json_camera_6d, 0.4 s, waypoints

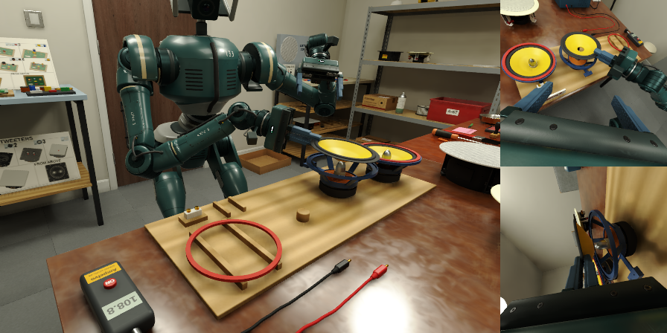R 159 -64 717, 88 34 -33, -19 89 42, 5. L 208 -219 877, -9 89 -45, -99 -11 -3, 110. Base. Camera 332, 4 -93 -37
{"right": {"position": [0.159, -0.064, 0.717], "rotation": [-0.439, 0.312, -0.843, -0.185, 0.886, 0.424], "gripper": 0.005}, "left": {"position": [0.208, -0.219, 0.877], "rotation": [0.072, -0.441, -0.895, -0.994, -0.110, -0.026], "gripper": 0.110}, "base": [0.000, 0.000, 0.000]}

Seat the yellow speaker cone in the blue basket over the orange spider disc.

{"right": {"position": [0.162, -0.056, 0.725], "rotation": [-0.435, 0.311, -0.845, -0.187, 0.887, 0.423], "gripper": 0.000}, "left": {"position": [0.208, -0.219, 0.877], "rotation": [0.072, -0.441, -0.895, -0.994, -0.110, -0.025], "gripper": 0.110}, "base": [0.000, 0.000, 0.000]}
